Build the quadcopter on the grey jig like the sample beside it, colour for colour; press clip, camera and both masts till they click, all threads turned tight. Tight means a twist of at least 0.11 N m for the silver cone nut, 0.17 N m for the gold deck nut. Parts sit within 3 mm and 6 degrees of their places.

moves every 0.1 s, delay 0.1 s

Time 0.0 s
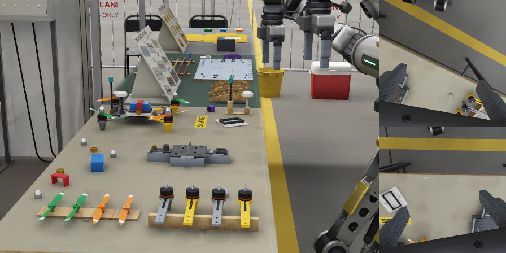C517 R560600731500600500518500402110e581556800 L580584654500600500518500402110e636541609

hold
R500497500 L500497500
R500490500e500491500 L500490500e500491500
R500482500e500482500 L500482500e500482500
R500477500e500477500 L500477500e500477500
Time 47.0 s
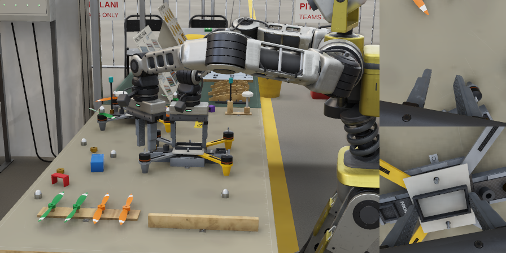C517 R496652686500600500400500507079e540575739 L469635632500600500434500575036e518564581

hold
hold
hold
hold
R500489500
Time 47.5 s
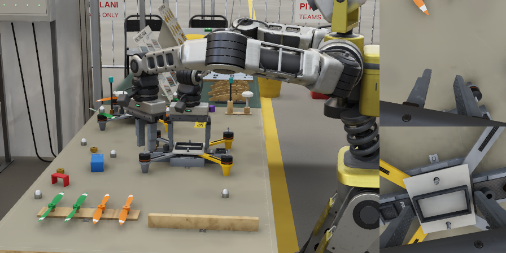C517 R496653686500600501400500507096e540575739 L469635632500600500434500575036e518564581

R500479500
R500475500
R500479500
R500487500
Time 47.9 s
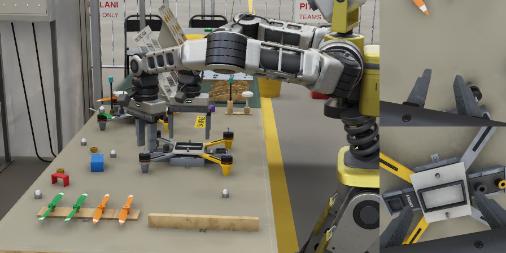C517 R496643686499600500400499507096e541571740 L469635632500600500434500575036e518564581

hold
hold
hold
B504500496
B515500485
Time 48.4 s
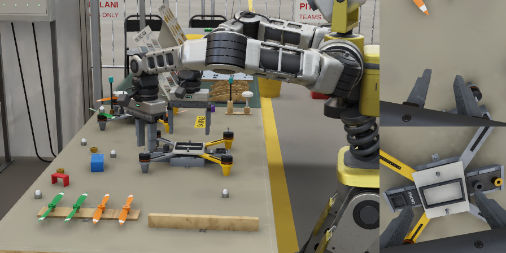C517 R497642686500600500400500507096e541570740 L469635632500600500434500575036e518564581

B527499474
R498502502 L498502502500500499500 B529499472
B518500482
B505500490
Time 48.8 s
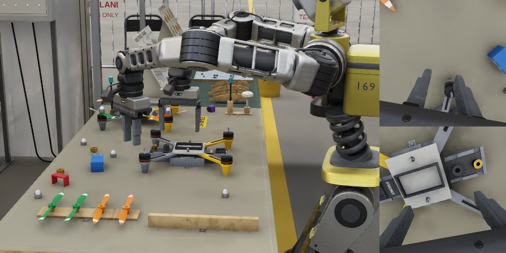C517 R488643697500600500401500514096e537570747 L457636645500600500440501580036e504564589

R503497497500500501500 B498500487
L501499499 B496500474
R499501502 L499500502 B496500459
B496500447
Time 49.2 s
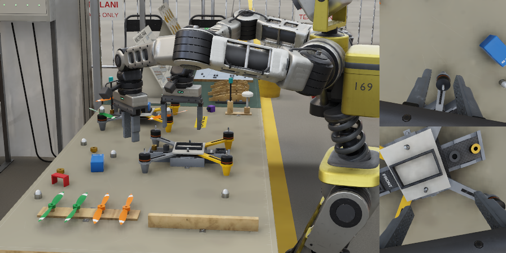C517 R492642705499600500402499521096e544570752 L457636655500600500446500584036e498564597

R501500501 B496500438
L500500501 B495501431
R500500501 B495501426
B495500424
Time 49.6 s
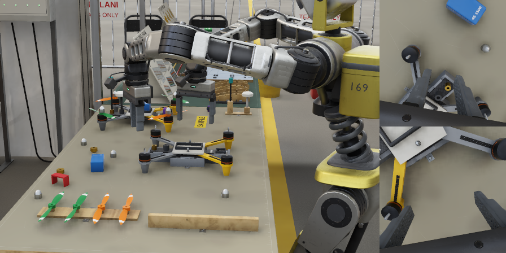C517 R503642722499600500407499538096e560570759 L460635679500600500461500592036e491564612

B495500424
B495500427
B495501433
B496501440
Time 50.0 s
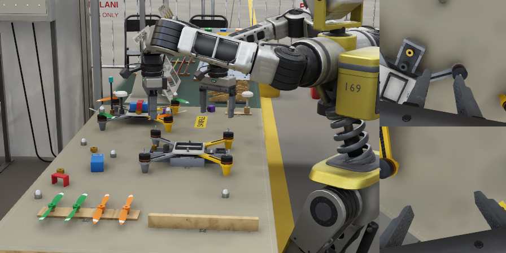C517 R523642743499600500419499559096e590570765 L471635712500600500485500599036e484564643

B496500450
B497500461
L500500499 B498500474
R499500499 B499500487
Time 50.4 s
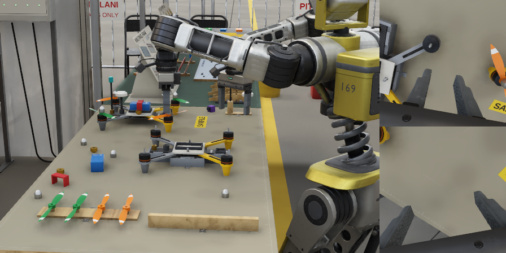C517 R534642751499600500427499568096e602570765 L479635726500600500497500600036e484564655

R498500499 L498501499
hold
hold
hold
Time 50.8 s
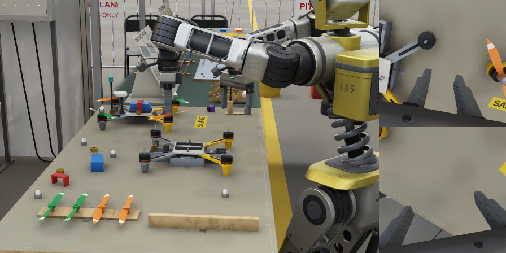C517 R535642751499600501428499569096e604570765 L479635727500600500498500600036e484564657

L488503495500501501500
L475507490500501503500
L462510484500502504500
L454512480501503505500
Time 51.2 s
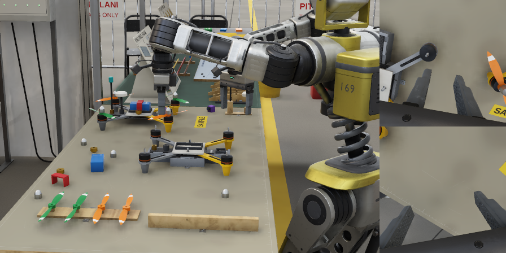C517 R535642751499600501428499569096e604570765 L470638723497600500500500600036e482566654

L447514478501503506500
L444515477500503506500
L444515477500503506500
L445514477500503506500
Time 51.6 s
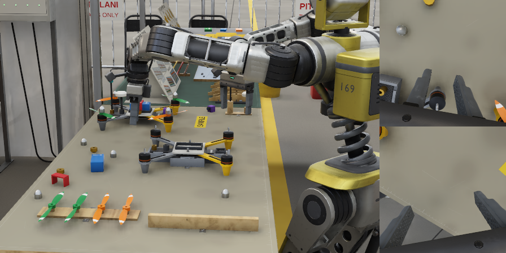C517 R535642751499600501428499569096e604570765 L450643715489599500504500600036e481570649

L449513479500503506500
L454512481500503506500
L463509485500502505500
L472507489500502503500
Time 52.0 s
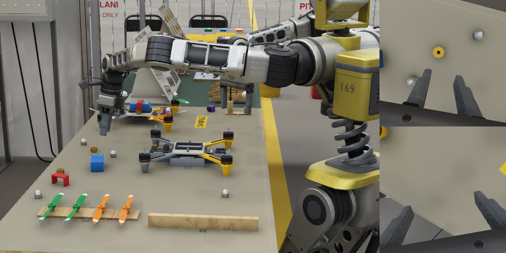C517 R535642751499600501428499569096e604570765 L427649705481598501508500600036e480577648

L485503495500501502500
L495501498
hold
hold
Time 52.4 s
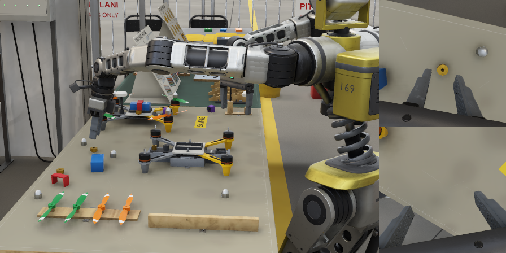C517 R535642751499600501428499569096e604570765 L423650703479598501509501600036e480578649

L498508501
L497515501
L497519502
L496518501
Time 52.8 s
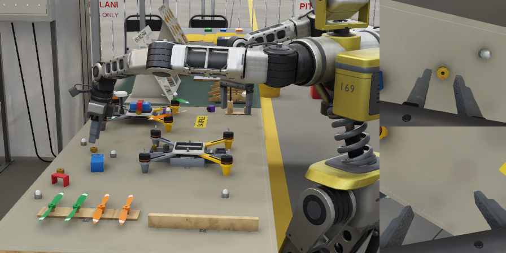C517 R535642751500600501428499569096e604570765 L422654703479598501509501600036e480580651

L497516500
L498512500
L499506501
hold
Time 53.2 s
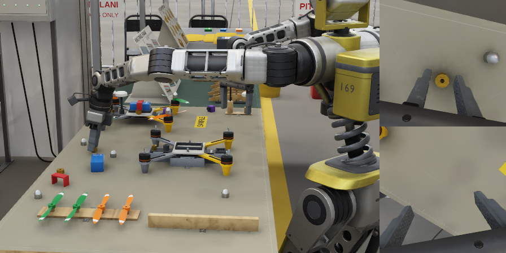C517 R535642751500600501428499569096e604570765 L421661704479598501509501600036e481585654

hold
L500500500500500500464
hold
hold
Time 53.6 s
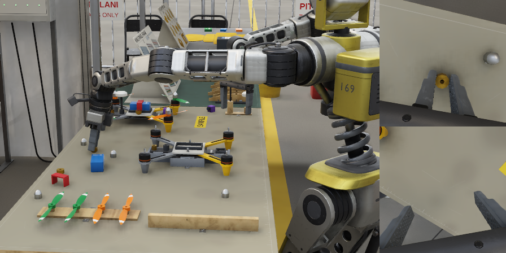C517 R535642751500600501428499569096e604570765 L421660704479598501509501600021e481585654

hold
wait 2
L508490499500498500500e497487490
L518481498500495500500e497475481
L533480495500490499500e496474473
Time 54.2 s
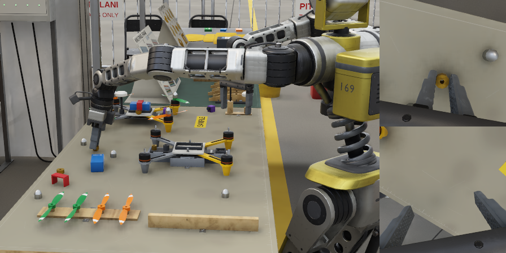C517 R535642751500600501428499569096e604570765 L423658704479598501507500600020e480583653

L546485494500487498500e496483470
L556487494500484499500e498486469
L562487493500482499500e499488476
L565487493500482499500e501486480
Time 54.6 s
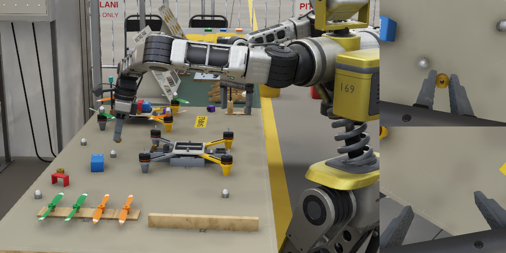C517 R535642751500600501428499569096e604570765 L444651701480598497486500599020e479574640

L566488492500481499500
L566488492499481499500
L565488493499481499500
L561489493499482500500
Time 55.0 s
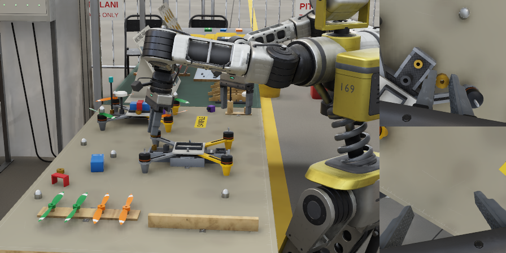C517 R535642751500600501428499569096e604570765 L475645698482598492457500590020e480569634

L556490494499484500500
L546492495499487500500
L535494496499490500500e502492511
L521497498500494500500e502493508
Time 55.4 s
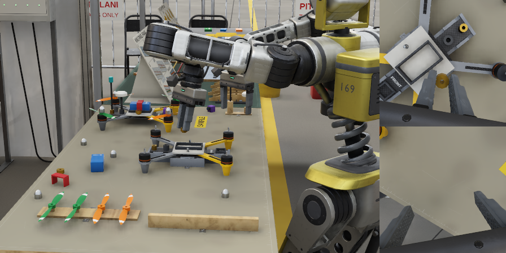C517 R535642751500600501428499569096e604570765 L495641696483598487440500580020e480566638

hold
L501500500
hold
hold
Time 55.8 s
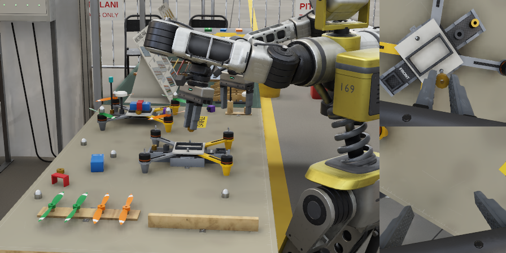C517 R535642751500600501428499569096e604570765 L497641696483598487438500579020e480565639

L499504500
L498508498
L498511498
L498512499
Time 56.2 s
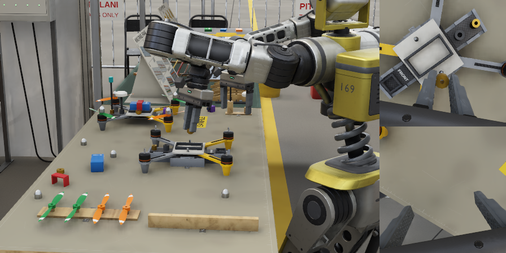C517 R535642751500600501428499569096e604570765 L496644695483598487438500579020e480566639

L499512500
L500511500
L500509500
L500507500
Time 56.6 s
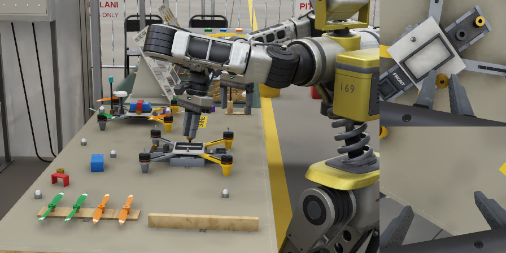C517 R535642751499600501428499569096e604570765 L496649695483598487439500579020e480568640

L500504500
hold
hold
L500501500500500500513
hold
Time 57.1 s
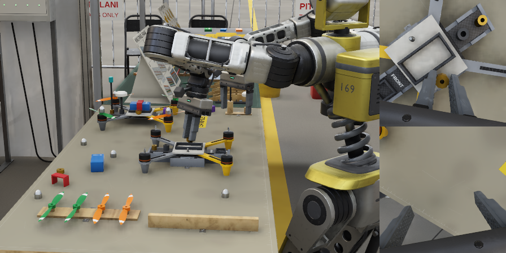C517 R535642751499600501428499569096e604570765 L496650695483598487439500579020e480569640

hold
hold
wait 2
L501499500504493496500
L502500501509485492500
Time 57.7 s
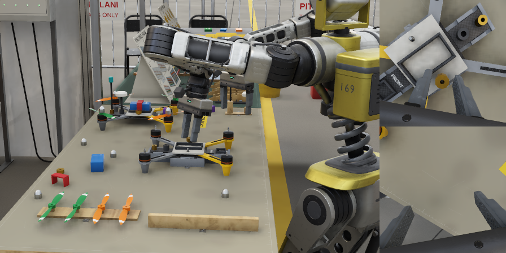C517 R535642751499600501428499569096e604570765 L496650695484598487438500578033e480569639

L502501501510482490500
L502501502509484490500
L501500502506490494500
L500500501502496498500
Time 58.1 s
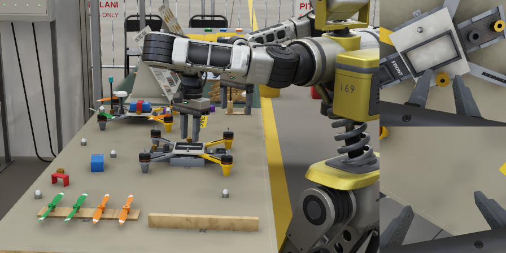C517 R535642751499600501428499569096e604570765 L497650696499600499421500561033e479572630

hold
hold
L500500500500500500466
hold
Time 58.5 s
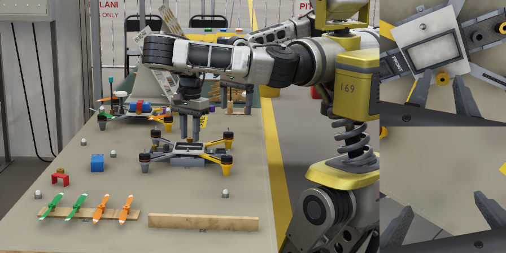C517 R535642751500600501428499569096e604570765 L497650696500600500420500560033e479572630

hold
hold
L500500500500513500500
L500500500500535500500e500498500
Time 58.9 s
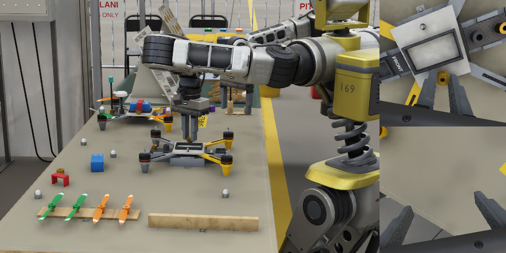C517 R535642751500600501428499569096e604570765 L497650696500600500420500560019e479572630

L500500500500551500500
L500500500500558500500
L500500500500560499500e500499499
L500500500500561499500
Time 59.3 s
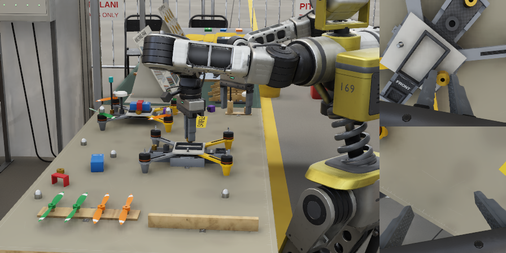C517 R535642751499600501428499569096e604570765 L497650696500600500473500596019e479572630

L500500500500561500500
L500500500500560500500e500500501
L500500500500560500500
L500500499500561500500e500498499
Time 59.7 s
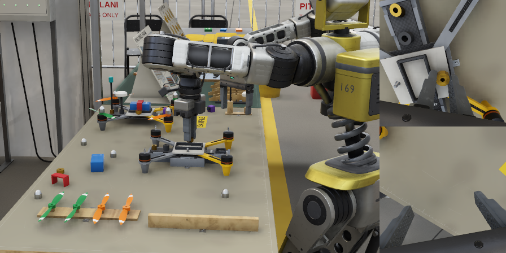C517 R535642751500600501428499569096e604570765 L497650696500600500558500581019e479572630

L500500499500561499500
L500500500500561499500
L500500500500560500500e500499499
L500500500500560500500
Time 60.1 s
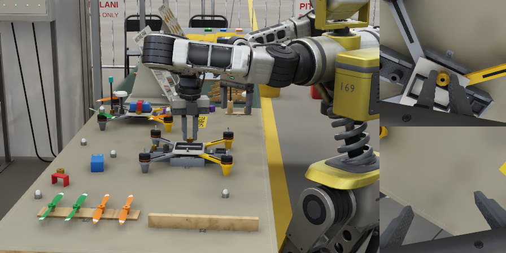C517 R535642751499600501428499569096e604570765 L497650696500600500600500505019e479572630

L500500500500561499500
L500500500500561499500e500500500
L500500500500561500500
L500500500500561500500
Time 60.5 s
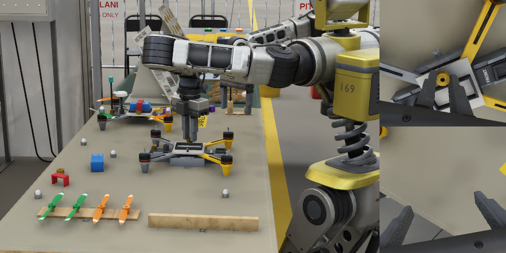C517 R535642751500600501428499569096e604570765 L497650696500600500567500426019e479572630

L500500500500560500500e500500500
L500500500500560500500
L500500500500561500500
L500500500500561500500e500499500
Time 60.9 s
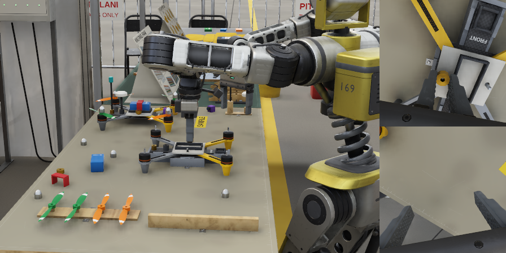C517 R535642751499600501428499569096e604570765 L497650696500600500473500404019e479573629

L500500500500561500500
L500500500500561500500
L500500500500560500500e500499500
L500500500500558500500
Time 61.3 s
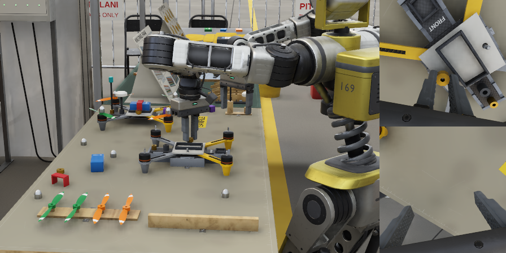C517 R535642751500600501428499569096e604570765 L497650696500600500413500451019e479573629

L500500500500544500500
L500500500500522500500
hold
hold
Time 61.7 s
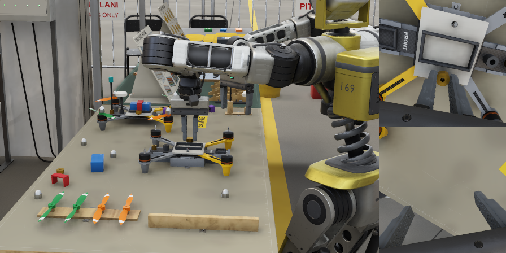C517 R535642751500600501428499569096e604570765 L497650696500600500401500511019e479573629

L500500500500500500510
hold
hold
hold
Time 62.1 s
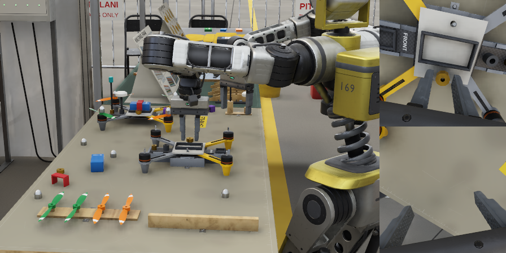C517 R535642751500600501428499569096e604570765 L497650696500600500401500511029e479573629

L500500500500497500500
L500500500500481500500
L500500500500463500500e501497502
L500500500500450500500
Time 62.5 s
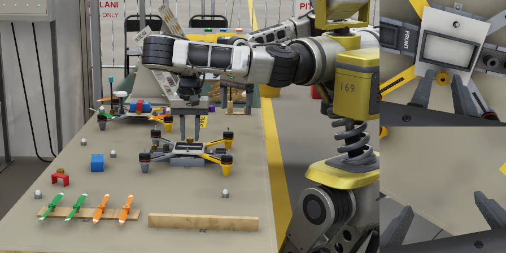C517 R535642751500600501428499569096e604570765 L497650696500600500400500492029e479572630

L500499501500443500500
L500500500500440500500
L500500499500439500500e500499500
L500500500500439500500
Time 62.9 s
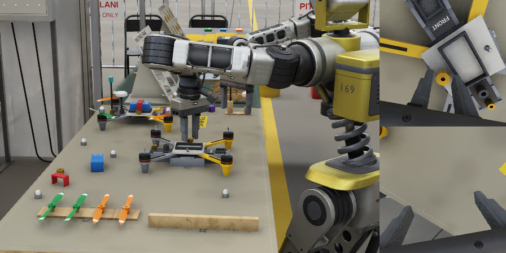C517 R535642751499600501428499569096e604570765 L497650696500600500439500421029e479572630

L500500501500439500500
L500500500500440500500e500499500
L500499500500440500500
L500500500500439500500
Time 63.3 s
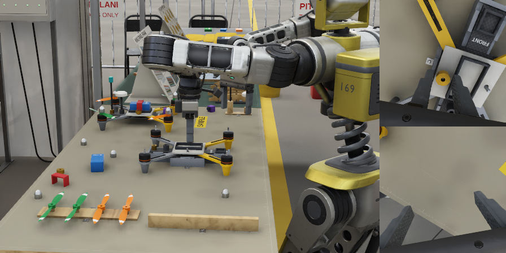C517 R535642751500600501428499569096e604570765 L497650696500600500523500403029e479572630

L500500500500439500500e500499499
L500500500500440500500
L500500500500440500500
L500500500500439500500e500500500
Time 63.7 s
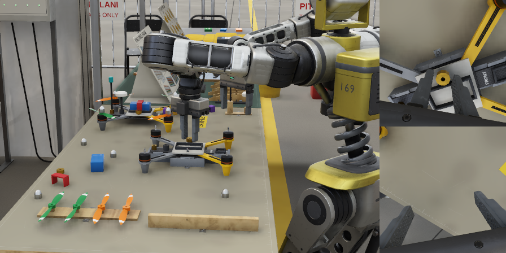C517 R535642751500600501428499569096e604570765 L497650696500600500585500447029e479572630

L500500500500439500500
L500500500500439500500
L500500500500439500500e500498500
L500500500499440500500
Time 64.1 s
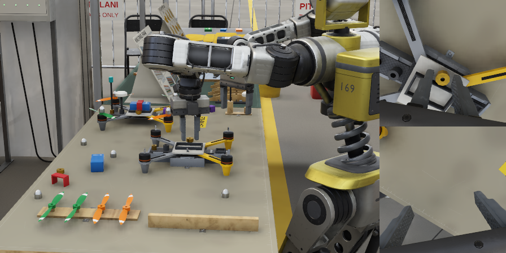C517 R535642751499600501428499569096e604570765 L497650696500600500594500534029e479573629

L500500500499440500500
L500500500500439501500
L500500500500439501500e500498499
L500500500500440500500
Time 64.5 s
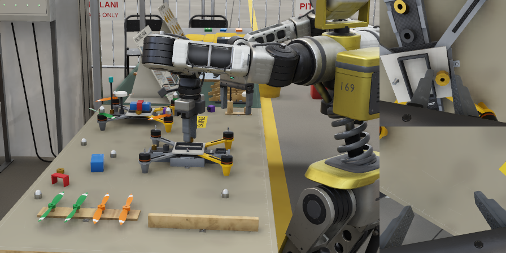C517 R535642751500600501428499569096e604570765 L497650696500600500533500595029e479572630

L500499500500441500500
L500499500500445500500e500499499
L500500500500454500471
L500500500500472500500
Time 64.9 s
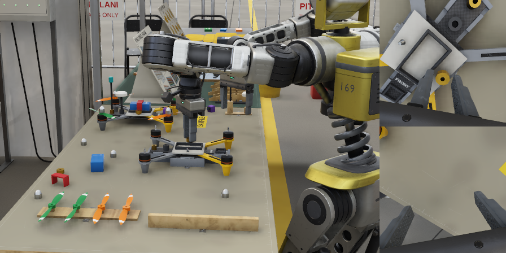C517 R535642751500600501428499569096e604570765 L497650696500600500450500587029e479572629

hold
hold
L500500500500503500500
L500500500500519500500
